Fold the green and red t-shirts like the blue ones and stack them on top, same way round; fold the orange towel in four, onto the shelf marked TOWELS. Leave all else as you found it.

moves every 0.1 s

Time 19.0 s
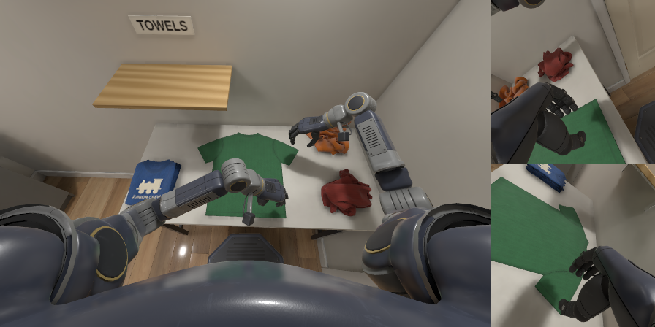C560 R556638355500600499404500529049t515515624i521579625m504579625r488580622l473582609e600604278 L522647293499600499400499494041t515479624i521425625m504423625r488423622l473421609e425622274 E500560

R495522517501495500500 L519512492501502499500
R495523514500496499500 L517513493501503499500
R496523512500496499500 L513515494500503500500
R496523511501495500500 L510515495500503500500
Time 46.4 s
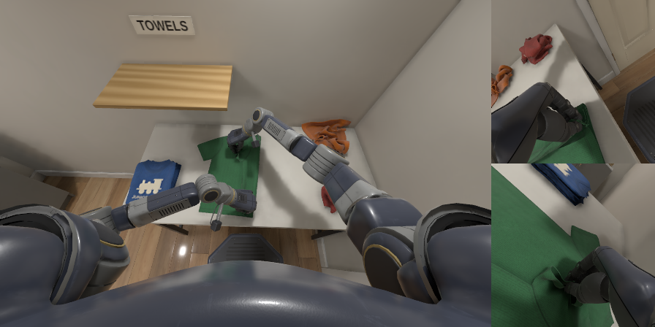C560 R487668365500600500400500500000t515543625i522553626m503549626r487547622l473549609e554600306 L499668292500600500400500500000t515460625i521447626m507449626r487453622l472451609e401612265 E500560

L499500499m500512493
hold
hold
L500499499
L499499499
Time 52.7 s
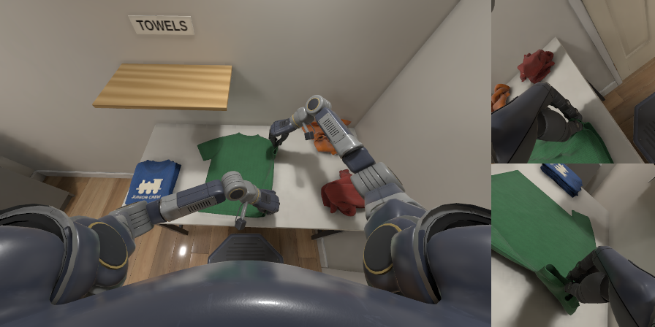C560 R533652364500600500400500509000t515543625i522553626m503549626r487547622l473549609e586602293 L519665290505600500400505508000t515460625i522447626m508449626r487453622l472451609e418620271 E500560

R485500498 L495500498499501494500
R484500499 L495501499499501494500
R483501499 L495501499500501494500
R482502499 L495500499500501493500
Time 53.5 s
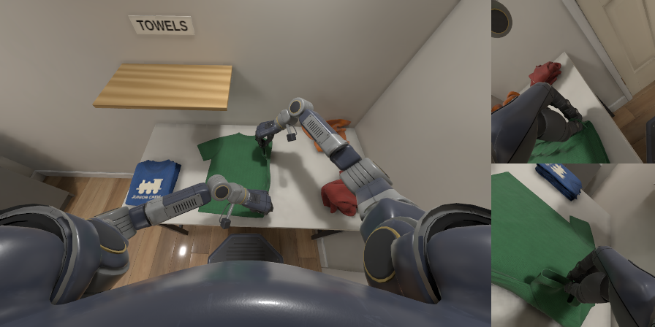C560 R517654363500600500400500509000t515543625i522553626m503549626r487547622l473549609e580603297 L516665290525597497404525510000t515460625i522447626m508449626r487453622l472451609e408617266 E500560

R478507500 L493500499499500493500
R478508500 L493501500499500493500
R480509500e489498507 L493501500499500492500
R481510500 L493501500499500493500
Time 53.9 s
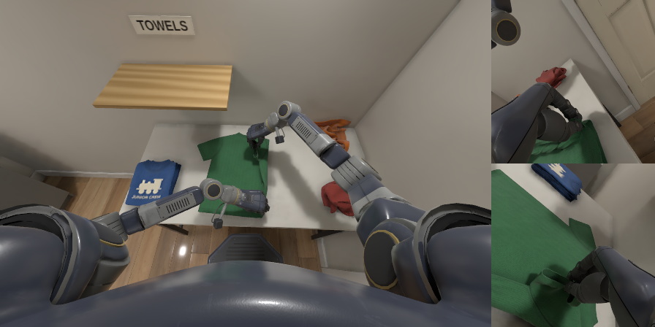C560 R508658364500600500400500509000t515543625i522553626m503549626r487547622l473549609e574603300 L514666290536593496407536510000t515460625i522447626m508449626r487453622l472451609e405616261 E500560

R482510500 L494502500499500493500
R483512500 L494503499499500493500
R485512500 L494502499500500494500
R487512499 L494502500500500495500
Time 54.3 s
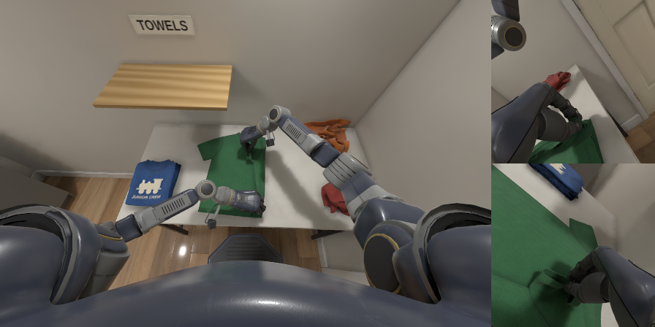C560 R502663364500600500400500509000t515543625i522553626m503549626r487547622l473549609e569603301 L511666290544590495411544509000t515460625i521447626m508449626r487453622l472451609e404617255 E500560

R489511500 L495502500499500495500
R492508500 L497502499
R495504499 L499501499500501498500
hold
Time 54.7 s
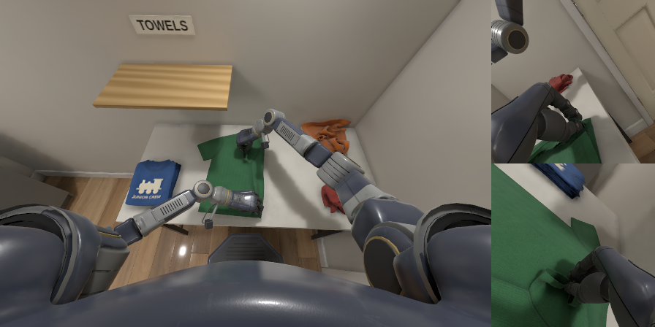C560 R497667364500600500400500509000t515543625i522553626m503549626r487547622l473549609e565603302 L510667291549587494414550509000t515460625i521447626m508449626r487453622l472451609e405618252 E500560

R500500499
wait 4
R501500499
hold
hold
hold
Rt505538478i497478489m502489493r500502500l499502500 Lt505460478i497524489m497511494r500499500l500499500
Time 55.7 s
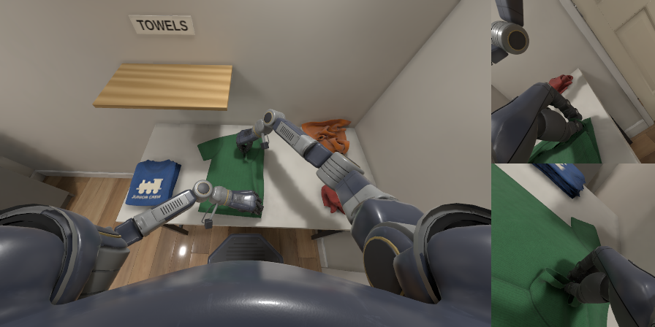C560 R497667364500600500400500509000t515543625i522553626m503549626r487547622l473549609e565604302 L510667291550587494414550509000t515460625i521447626m508449626r487453622l472451609e405618252 E500560

Rt502517490i499492495m501501497r500508500l499506500 L499500499t502479490i499507497m497502497r500492500l498492501
Rt500492498i499512500m500513500r500518500l498517501 Lt500503498i499493499m497490499r499484500l499485501
Rt499482500i499514499m501518500r500519500l500518500 Lt500512499i499487499m497487499r500483500l500483500
Rt499479501i499515499m502516499 Lt500515500i499485498m497485500
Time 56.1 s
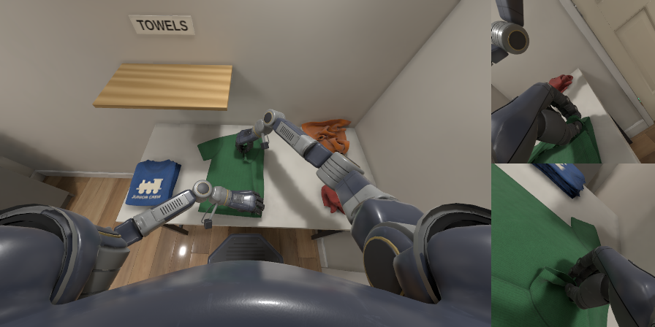C560 R497667364500600500400500509006t515538623i521561626m503559626r487562622l471563610e565604302 L510667291550587494414550509006t515462623i521442626m505441624r487439622l471438610e405618252 E500560

Rt500485502i500508500m501511500l501507499 Lt500513501i500489499m498491501r501494500l501494499
Rt500495500m501504500l501504500 Lt500505501i500497500m500497501l501497500
Ri500499500
Rt500501500i500499500l500501500 Lt500499500
R500499499 L500499499i500501500m500501500
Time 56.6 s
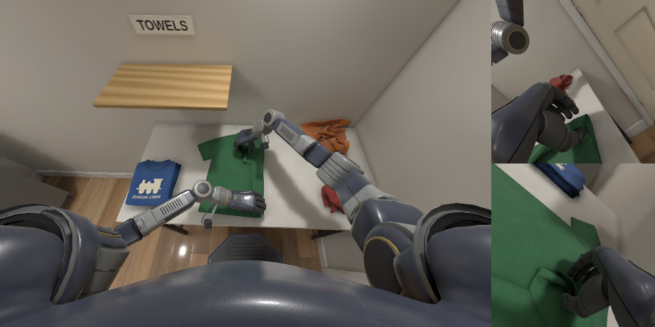C560 R497667364500600500400500509028t515525624i521568625m504568625r487568622l473571609e565604302 L510667291550587494414550509025t515473624i521433625m504433625r488433622l472431610e404618252 E500560

R499498499 L499499499
Rt500501500 L498499499
R499499499 L498498499
R499499499 L498498499
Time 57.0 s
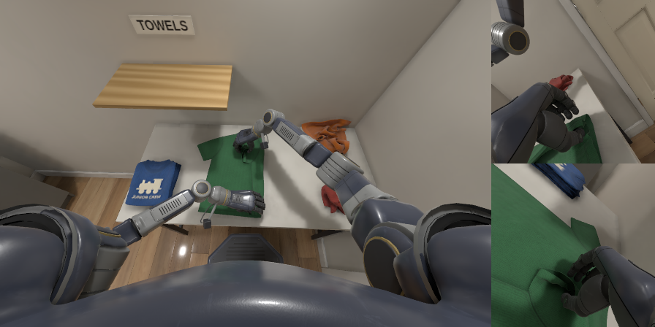C560 R497667364500600500400500509028t515525624i521568625m504568625r487568622l472571609e565603302 L509667291550587494414550509024t515473624i521433625m504434625r488433622l473431610e404618252 E500560

R499498499 L498498499
R499498499 L498497499
R499498499 L498497499
R499498499 L498498499
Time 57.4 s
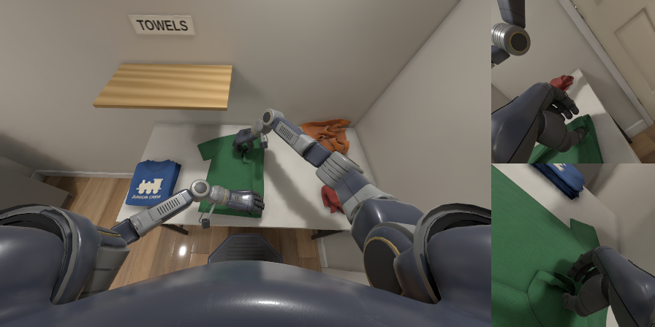C560 R496667364500600500400500509028t515525624i521568625m504568625r487568622l472571609e564603302 L508666291550587494414550509024t515473624i521433625m504434625r488433622l473431610e403617252 E500560

R498498499 L497498499
R497499499 L496498499
R496499499 L495499499
R495499499 L494500500
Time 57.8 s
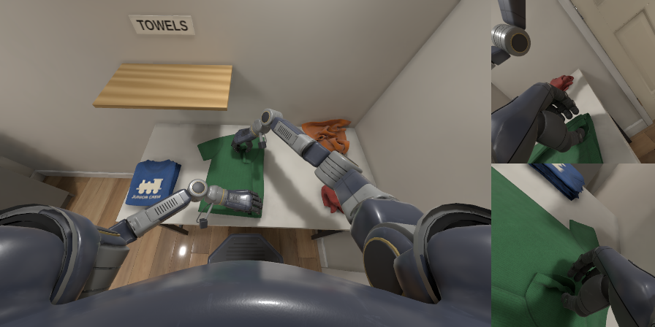C560 R494666364500600500400500509028t515525624i521568625m504568625r487568622l472571609e563603303 L506665291550587494414550509024t515473624i521433625m504434625r488433622l473431610e402616251 E500560

R494499500 L493500500
R494498500 L491500500
R493498500 L491499500
R492499500 L490499500
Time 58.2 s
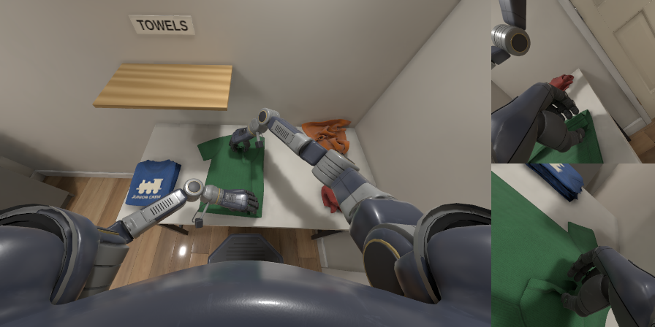C560 R491666365500600500400500509028t515525624i521568625m504568625r487568622l472571609e561602304 L502665291550587494414550509024t515473624i521433625m504434625r488433622l473431610e400615250 E500560

R491499499 L490500500
R491499499 L490500501
R492498500 L490500500
R492498500 L489499500
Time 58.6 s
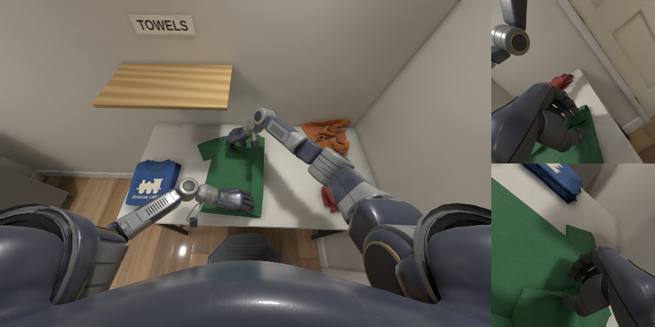C560 R488666365500600500400500509028t515525624i521568625m504568625r487568622l472571609e558602305 L498665291550587494414550509024t515473624i521433625m504434625r488433622l473431610e399614248 E500560

R492497500500501500500 L489498500500499502500
R491495500500502500500 L489496500501500505500e489490505
R491491501501504500500 L489493500501500507500e487487509
R491488501501504500500 L489489501501500507500e486485509
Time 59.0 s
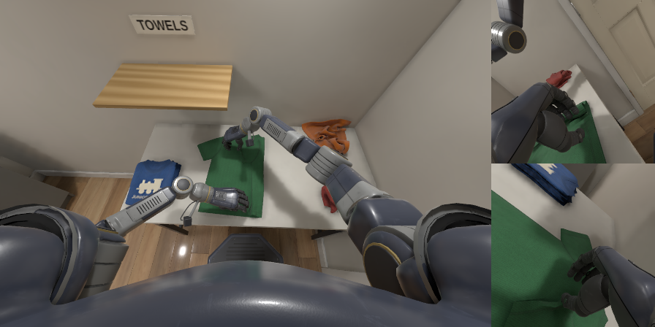C560 R483663366500600500401500513028t515525624i521568625m504568625r487568622l472571609e557601306 L492663292543590495410543509024t515473624i521433625m504434625r488433622l473431610e394610249 E500560

R492487501500504500500 L489488500501500507500
R492488500500503500500 L490488500501500506500
R494490499500502500500 L492490500501500505500
R496493499 L495493499500500504500
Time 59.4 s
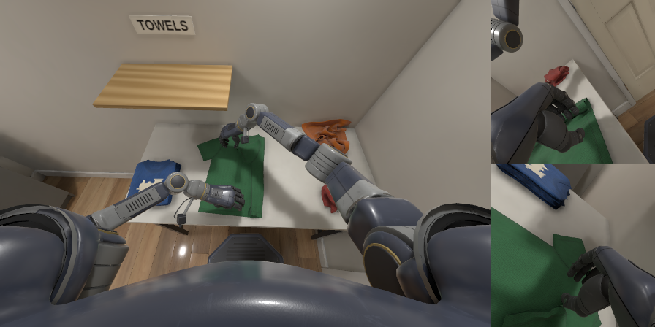C560 R480659366501600500401501517028t515525624i521568625m504568625r487568622l472571609e556599307 L487659292535594497407535510024t515473624i521433625m504434625r488433622l473431610e389604251 E500560

R498495499500501501500 L498496499500500502500
hold
hold
hold
hold
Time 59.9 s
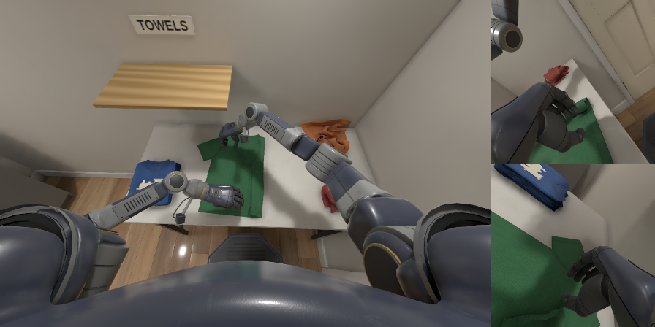C560 R480658366500600500402500518028t515525624i521568625m504568625r487568622l472571609e556599307 L487658292534594496407535510024t515473624i521433625m504434625r488433622l473431610e388602252 E500560

R503499497r500499500l500498500e504498501 L496498500
R505497493t500506499i500496499m500499500 L489496500500499500500
R509494488t500502500i500498500m500498500 L479494502500497501500
R512493483t501508498i500495499m500498499 L471492503500496501500
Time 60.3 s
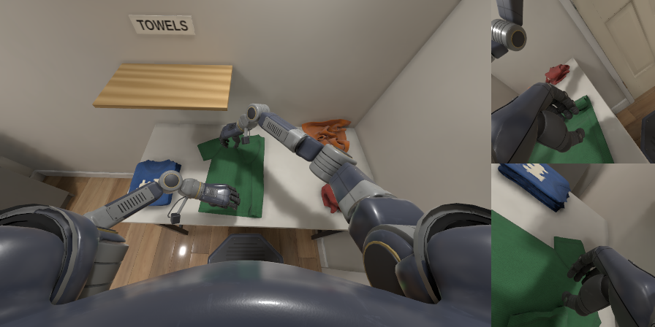C560 R482657364500600500402500517023t515529624i521566625m504568625r487567622l472569609e560600306 L482657293534594497406534508024t515473624i521433625m504434625r488433622l473431610e386600248 E500560

R514492479t500498500i500501500m499500500 L464490505500496501500
R514491476i500501500m500499500 L461490508500495500500e490485480
R512492476m500500501 L460491510500495500500
R510493477t500499501 L462493512500495501500
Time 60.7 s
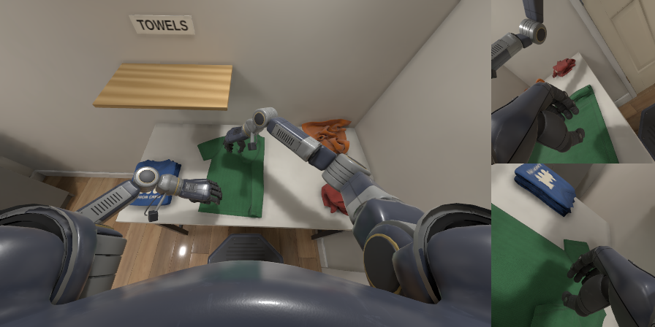C560 R487653355500600500402500518024t515527624i521566625m504566625r487567622l472569609e570604300 L465653297534594500406534501024t515473624i521433625m504434625r488433622l473431610e382594239 E500560

R508494476 L465494513500495501500
R506496476e513505489 L467495514500495501500
R504497476 L471495515500495501500
R501499476 L474496516500495501500e496493503
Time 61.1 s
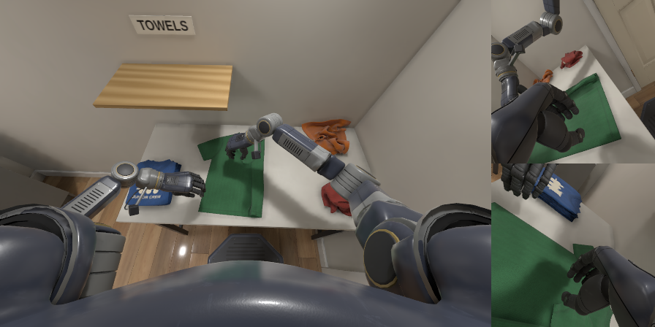C560 R490652345500600500402500518024t515528624i521566625m504567626r487567622l472569609e576608295 L450650303533594502406533494024t515473624i521433625m504434625r488433622l473431610e381591235 E500560

R498500475500499500500 L478497516500495501500
R496500475 L482498517500495501500
R493500474500498499500 L488499518500495501500
R491501474 L493499518500495501500
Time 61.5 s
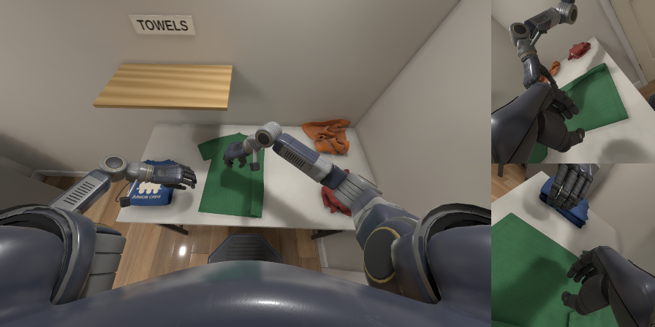C560 R488652334500600501401500516024t515528624i521566625m504567626r487567622l472569609e577611290 L442650311532595504406532487024t515473624i521433625m504434625r488433622l473431610e380590238 E500560

R489501474 L497500520500494501500
R488501474499499501500 L499501522500494502500
R487501474e497504496 L500504526500495502500e500500522
R486502475500499500500 L501506529500495502500e501501526
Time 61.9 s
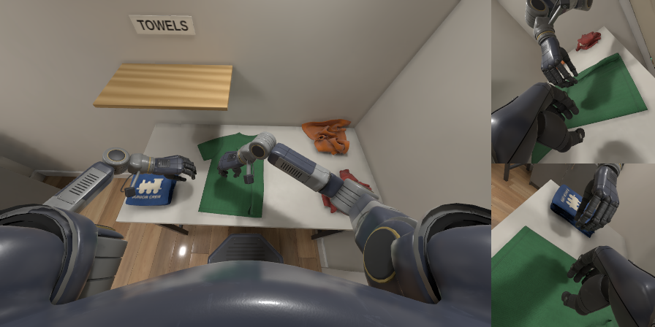C560 R482653323500600500401500515024t515528624i521566625m504567626r487567622l472569609e576614287 L440651321529595506407530479024t515473624i521433625m504434625r488433622l473431610e380591245 E500560

R485502475500498500500 L501507532500495502500e503503527
R484502475 L501509534500495502500e505504528
R484502477500499500500 L501510535500494501500e507505530
R484503478500499500500 L501511536500494501500e509505530
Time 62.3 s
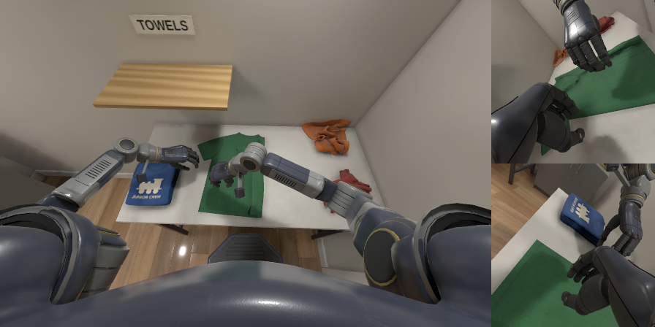C560 R475654313500600500401500513024t515528624i521566625m504567626r487567622l472569609e573616286 L440655336527596507408528471024t515473624i521433625m504434625r488433622l473431610e382592257 E500560

R484503479500499500500 L501511535500495502500e511504530
R484503481500499500500 L501511534500495502500e512504528
R485504483 L501511531500494502500e512504526
R485505485500499500500 L502511528500494502500e511502524
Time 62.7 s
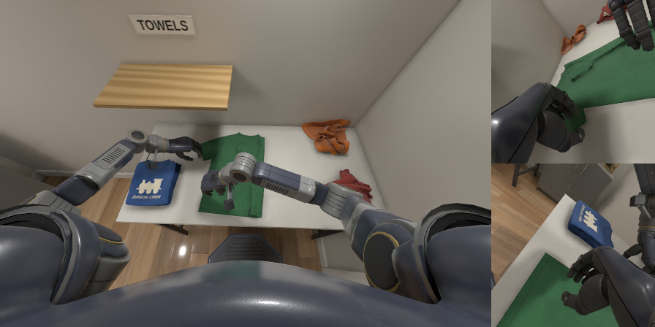C560 R468656304501600500401501511023t515528624i521566625m504567626r487567622l472569609e568618285 L440660351524597508410525464024t515473624i521433625m504434625r488433622l473431610e387594269 E500560

R485508486 L503509525499496505500
R485512487 L504509522498497508500
R484515487 L505508521497497510500
R484517488 L506508519496498510500
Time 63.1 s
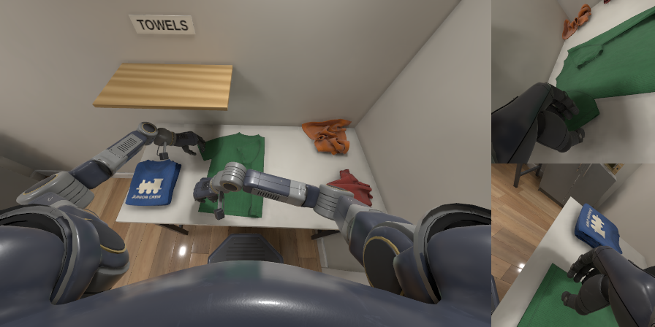C560 R461661299501600500401501511023t515528624i521566625m504567626r487567622l472569609e562619285 L441665362514599506410515458024t515473624i521433625m504434625r488433622l473431610e392592281 E500560

R485517490 L507507516496498510500
R487515493 L507507512497498509500
R491511495501500501500 L505504508498499506500
R495507496 L504502504499500503500
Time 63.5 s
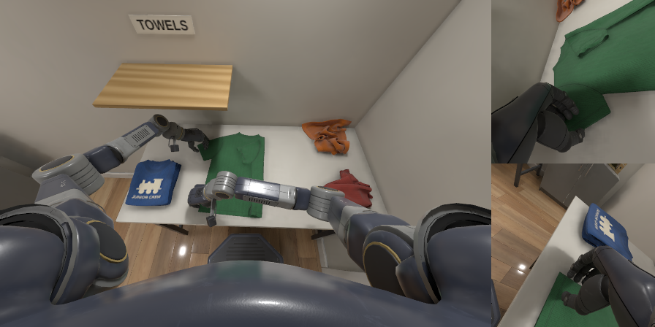C560 R455667296501600500401501510023t515528624i521566625m504567626r487567622l472569609e558620285 L443668367502600501410502456024t515473624i521433625m504434625r488433622l473431610e397588290 E500560

hold
L501499499500500501500
L501499499
hold
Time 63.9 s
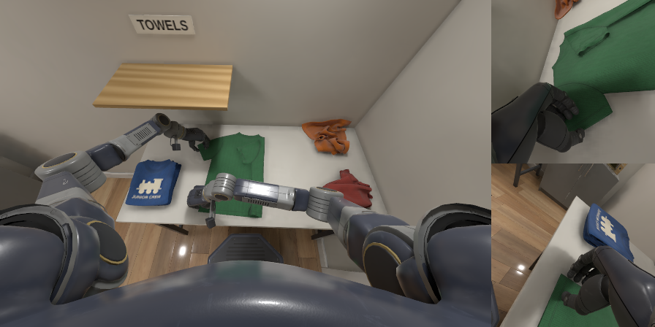C560 R454668296500600500401500510023t515528624i521566625m504567626r487567622l472569609e557620284 L443668368500600500410500456024t515473624i521433625m504434625r488433622l473431610e397588291 E500560

hold
hold
hold
L502499499
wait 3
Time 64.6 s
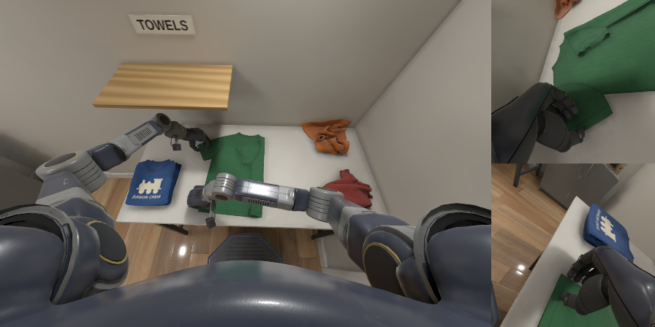C560 R454668296500600500401500510023t515528624i521566625m504567626r487567622l472569609e557620284 L443668368500600500410500456024t515473624i521433625m504434625r488433622l473431610e398588291 E500560

R500501499 L500500499500500499500
R500502499 L500501498501500498500
R501503499 L500502498502500497500
R501503499 L500503499502500497500
